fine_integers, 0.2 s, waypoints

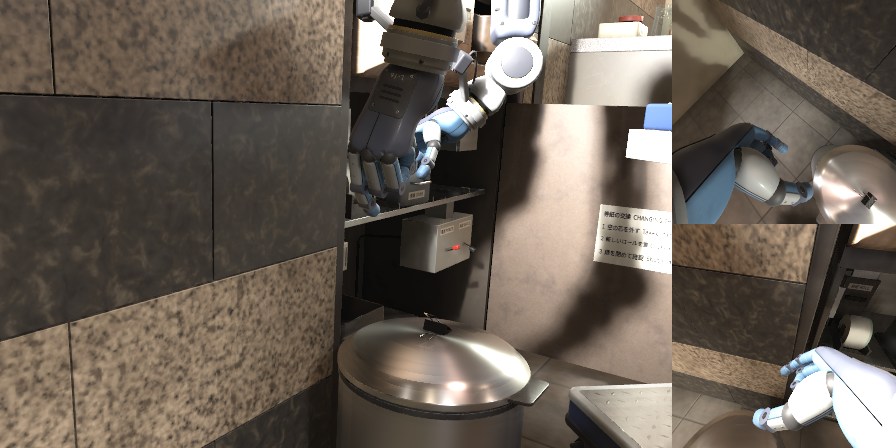R 671 -174 588, 45 47 -76, 55 -82 -18, 36, tips 13 6 105, 13 72 106, 5 37 62, -9 34 56. L 756 98 607, -30 -54 -79, -66 -48 58, 31, tips 13 -9 105, 13 -69 105, 5 -37 62, -9 -34 56. Camera 885 636 680, -14 -97 -20, -99 14 3
67108,-17407,58793,-25644,-6937,-8340,3555,1284,629,10488,1273,7217,10562,522,3671,6249,-868,3434,5555,75624,9758,60718,22535,-10269,-751,3091,1280,-948,10469,1278,-6911,10544,523,-3686,6245,-873,-3373,5584

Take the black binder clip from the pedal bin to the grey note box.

60355,-11178,48945,-24304,-9732,-10662,3552,1287,617,10487,1278,7221,10560,524,3668,6266,-866,3434,5565,78050,8251,62063,21047,-9361,-2160,3008,1276,-993,10468,1281,-6931,10545,523,-3683,6077,-871,-3373,5565
